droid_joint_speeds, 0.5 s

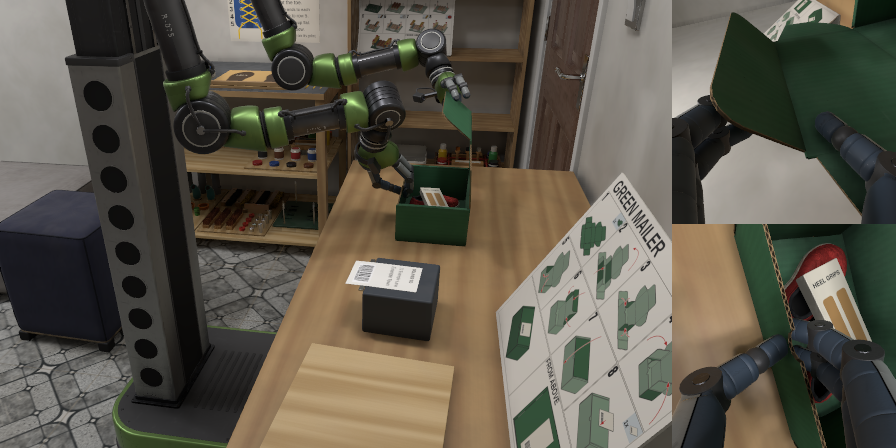R joints -17 4 95 28 -104 21, 502 -5 868, 44 36 -82, 90 -20 39, 0, tips 0 -5 142, 12 8 147, -12 9 146. L joints 7 14 90 42 -83 -87, 624 81 1033, 28 -95 -11, 24 18 -95, 47, tips 0 33 146, 12 -32 147, -12 -31 147. Torso joints 695. Base. Camera 581 -1217 1378, -17 88 -44, 98 18 -1

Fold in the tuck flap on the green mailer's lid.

[0.00, 0.00, 0.00, 0.00, 0.00, 0.00, 1.00, 0.000, 0.000, 0.000, 0.000, 0.000, 0.000, 0.000, 0.000, 0.000, -0.01, -0.23, 0.00, 0.18, 0.70, -0.58, 0.65, 0.000, 0.000, 0.000, 0.000, 0.001, -0.002, 0.000, 0.000, 0.000, 0.000, 0.000, 0.000, 0.000]
